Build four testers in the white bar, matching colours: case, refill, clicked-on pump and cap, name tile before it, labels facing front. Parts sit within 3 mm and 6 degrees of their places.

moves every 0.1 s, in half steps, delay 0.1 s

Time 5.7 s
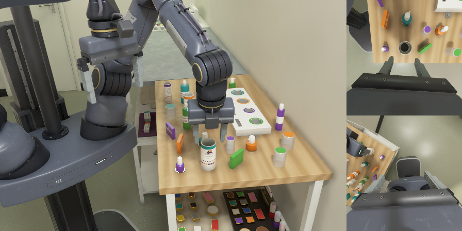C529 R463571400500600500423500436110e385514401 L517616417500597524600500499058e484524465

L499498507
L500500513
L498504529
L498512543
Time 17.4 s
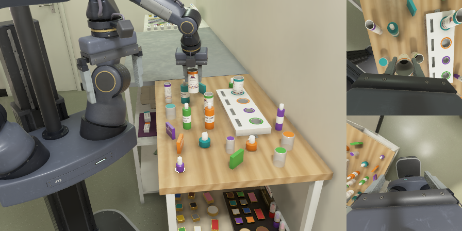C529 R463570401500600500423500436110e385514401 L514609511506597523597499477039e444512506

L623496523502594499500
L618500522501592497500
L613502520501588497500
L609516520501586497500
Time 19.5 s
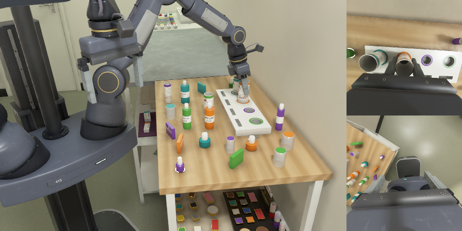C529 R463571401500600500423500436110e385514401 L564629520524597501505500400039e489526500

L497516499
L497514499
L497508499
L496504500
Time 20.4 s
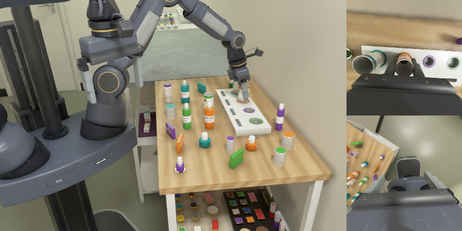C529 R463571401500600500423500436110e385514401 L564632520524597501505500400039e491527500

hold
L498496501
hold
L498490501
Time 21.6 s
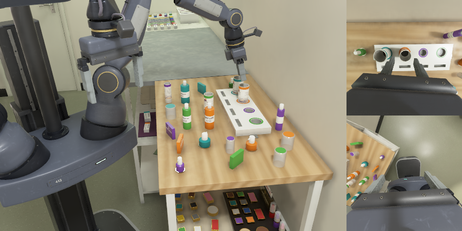C529 R463571400500600500423500436110e385514401 L559612522523597498492500400050e478520501

L363498548503586512500
L362500549505588511500
L361502551510588511500
L360500554510590508500
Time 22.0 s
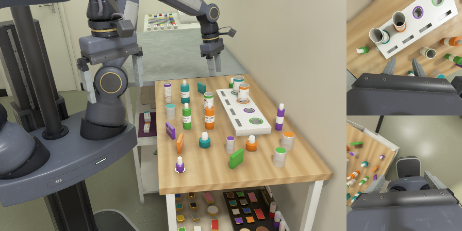C529 R463570401500600500423500436110e385514401 L532612531512599491439500421045e466515503

L360500556512590508500
L365500556511588506500
L369500554512586503500
L391504546510572502500e461492483
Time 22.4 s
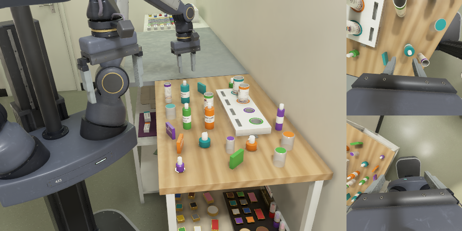C529 R463570401500600500423500436110e385514401 L501612544502600495402501481045e451511500

L424512531508548503500e483496488
L460520518505526502500
L485522507
L495518503
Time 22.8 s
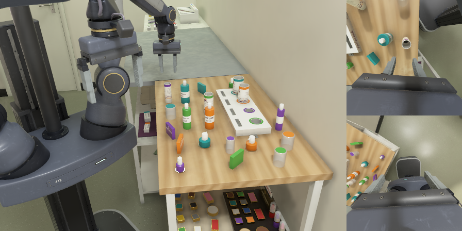C529 R463570401500600500423500436110e385514401 L487614549500600499401500511045e449511498

hold
L499502498
hold
hold
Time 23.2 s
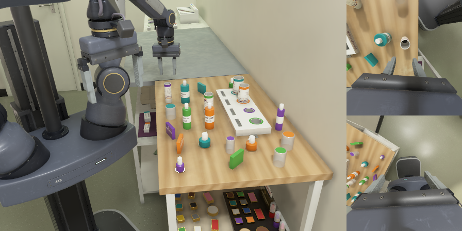C529 R463570401500600500423500436110e385514401 L487617549500600499401500512045e451511499

L498498501
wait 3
L496498491
L495500480500502500500
L494510463
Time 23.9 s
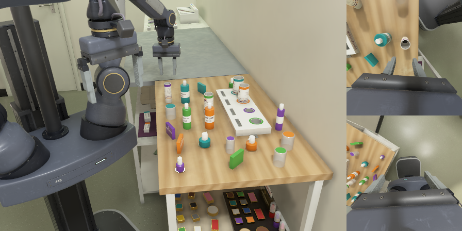C529 R463570401500600500423500436110e385514401 L487617549500600499401500512045e450511499

L491524451
L492540459
L496554478
L498560490
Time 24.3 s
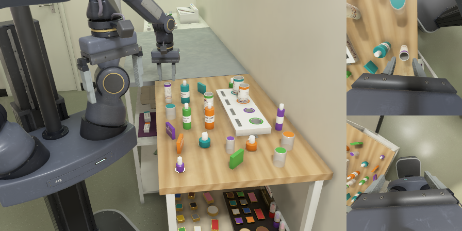C529 R463570401500600500423500436110e385514401 L486622541500600500401500513045e447511498

L497556497500500500479
L498538501
L498522501
hold
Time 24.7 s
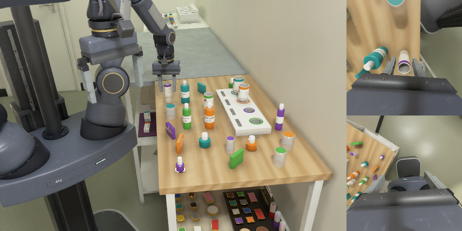C529 R463570401500600500423500436110e385514401 L486633540499600499401500512045e458513501

hold
hold
L497488499
L497472499
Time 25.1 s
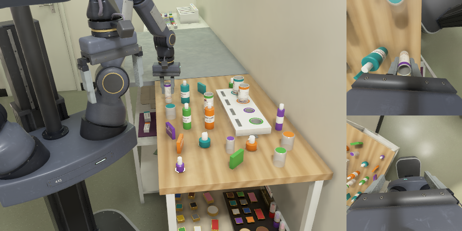C529 R463570401500600500423500436110e385514401 L486634540500600500401500513029e458513501

L497436499
L498406501
L498392501e412488468
L503394497500494500500e430494468
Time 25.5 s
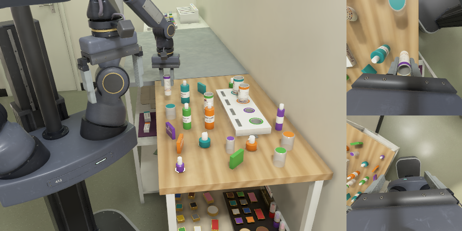C529 R463570401500600500423500436110e385514401 L486623540500600500401500513029e446511498

L527420483500476500500
L558454469498454501500
L591482454498430501500
L615494440500412500500
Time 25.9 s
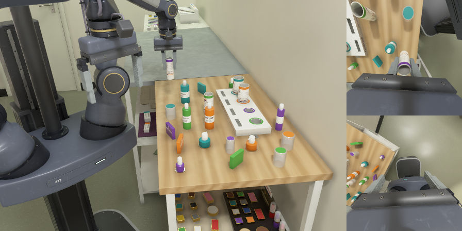C529 R463570401500600500423500436110e385514401 L494605535500600500401500489029e441510495

L622500435499404498500
L627500431499400498500
L627498431499400498500
L627500432499400498500
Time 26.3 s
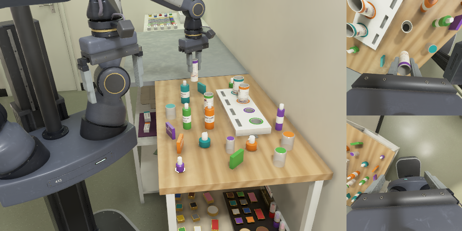C529 R463570401500600500423500436110e385514401 L517605524499600500424500435029e452511499

L624504434499400498500
L622512435499402498500
L622534435499404498500
L616558437499408498500
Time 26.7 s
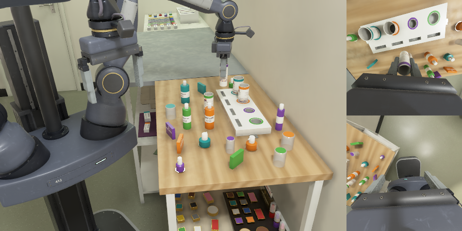C529 R463571401500600500423500436110e385514401 L544606510500600500485500401029e472518504

L585576454499430498500
L556578470499452498500
L525556488501476497500
L506530499501490497500
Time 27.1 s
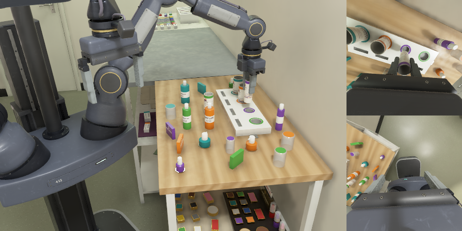C529 R463571400500600500423500436110e384514401 L564621499500600499536499407029e492529503

L496512502
hold
hold
hold
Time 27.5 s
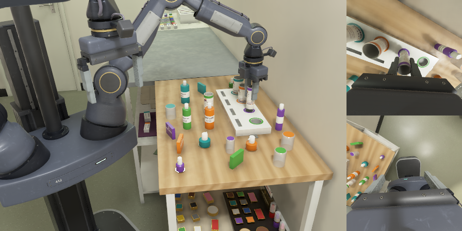C529 R463570401500600500423500436110e384514401 L565625499501600500540499408029e494531502

hold
L496502500
L494506501500498500500
L494508501e503506507
L496510500
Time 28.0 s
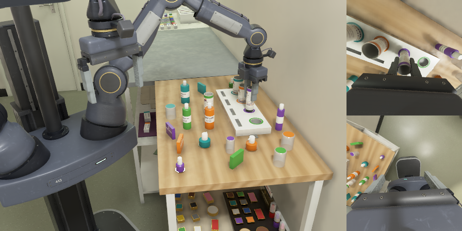C529 R463571401500600500423500436110e385514401 L564626499500600500540500409029e494531502

L496514502
L497514499
L497514499
L497514499
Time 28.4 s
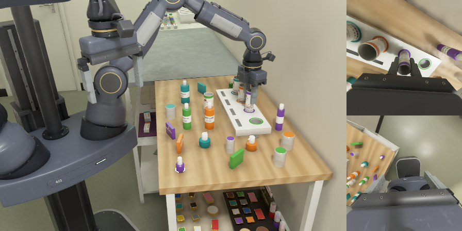C529 R463570401500600500423500436110e385514401 L564630499500600500541500409029e495532503

L498512501500500500500
L498508501
L498504501
hold
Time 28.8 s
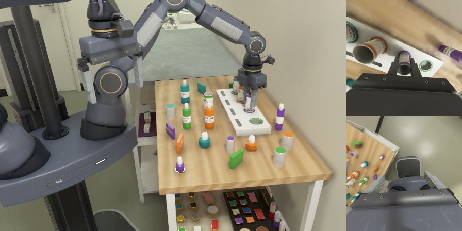C529 R463571401500600500423500436110e385514401 L564632499500600500541500409029e496533503

hold
L496498500500500500513
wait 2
L498498501
hold
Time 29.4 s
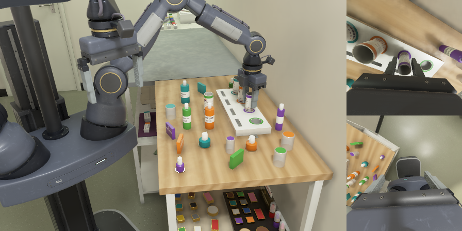C529 R463571401500600500423500436110e385514401 L564632499500600500541500409042e496533503

hold
L497492499
L497484499
L498462501
L498436501
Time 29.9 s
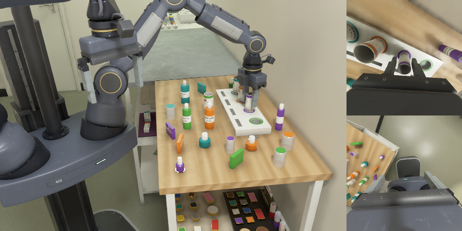C529 R463571401500600500423500436110e385514401 L564631499500600500541500409042e496533503

L494426501500500500510
L487438501500498500500
L466460503502494495500
L434482504505488491500
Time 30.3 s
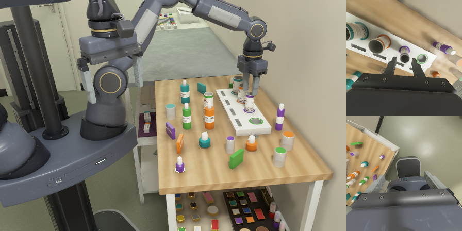C529 R463570401500600500423500436110e385514401 L563618499500600500541500409042e491529503

L404492507507484486500
L383496510509482485500
L374496510510480484500
L370498509510478484500
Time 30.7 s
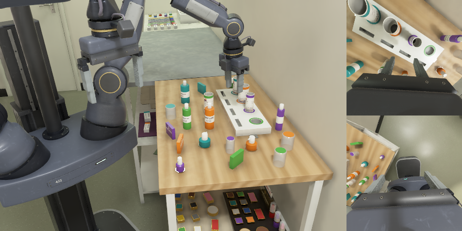C529 R463570401500600500423500436110e385514401 L546616500509599505550500413052e473518503

L384500507509480487500
L409500507508484490500
L443500505506490495500
L472498502
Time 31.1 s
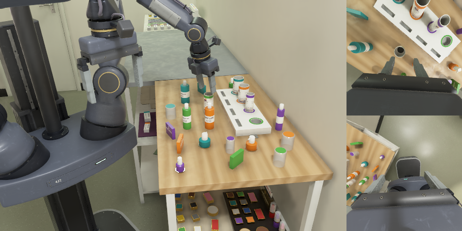C529 R463570401500600500423500436110e385514401 L523616502518597514562499421052e450512502

L491498500500500500500
hold
hold
hold
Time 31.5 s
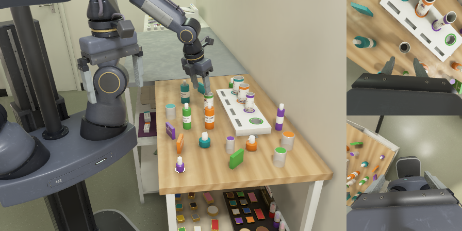C529 R463571401500600500423500436110e385514401 L520616502519597515563500422052e446512502

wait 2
L502498504
L509500509
L520504519
L529512529
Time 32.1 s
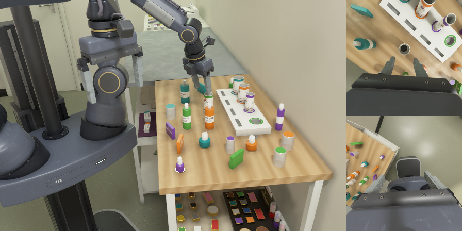C529 R463570401500600500423500436110e385514401 L521616503519597515563500422052e448512502

L529526529
L523540522
L512548512
L502550504
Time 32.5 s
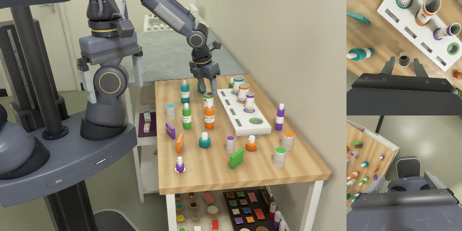C529 R463571401500600500423500436110e385514401 L527623509519597515563500422052e457513502

L496550500
L497542499500500500480
L497528499
L498514501
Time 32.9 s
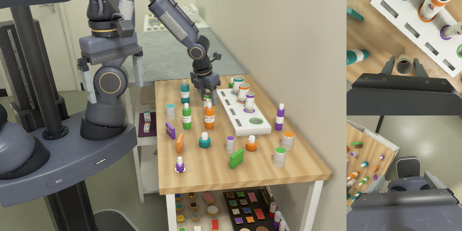C529 R463571401500600500423500436110e385514401 L527633509518597515563500422052e466515503

L496504502
hold
hold
hold
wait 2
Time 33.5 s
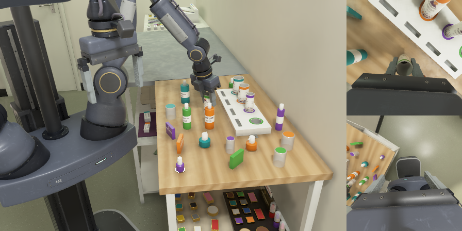C529 R463571401500600500423500436110e385514401 L527634509518597515563500422036e468516503

L503484497502502499500
L512466488502506499500
L541440465499520498500
L572426442499534498500
L599444423500544500500
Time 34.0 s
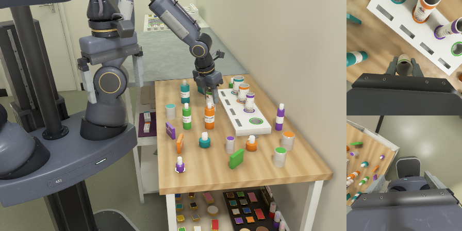C529 R463570401500600500423500436110e385514401 L532628505520597514558500418036e465515502

L611472411501550502500
L616490409500554500500e591538496
L609496412499550498500
L581506436499538498500
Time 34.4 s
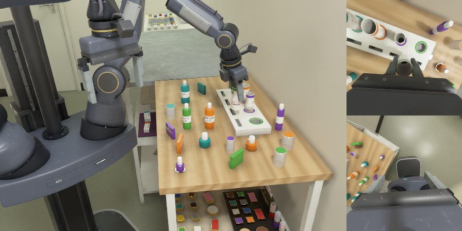C529 R463571401500600500423500436110e385514401 L554620488523597507526501403036e478520501

L550514459499524498500
L520520482499512498500
L505520496
L498514501
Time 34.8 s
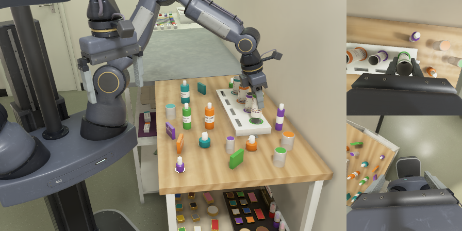C529 R463570401500600500423500436110e384514401 L567623478524597502506500400036e489526500

hold
hold
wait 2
L496502502
L496506502500498500500
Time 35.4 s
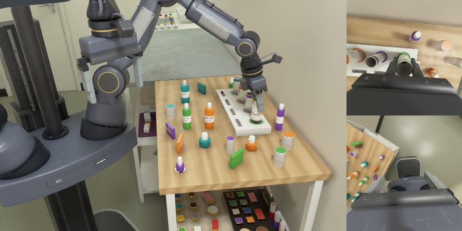C529 R463570401500600500423500436110e385514401 L567625478524597502506500400036e490527500

L497510499
L497510499
L496512500
L496514502
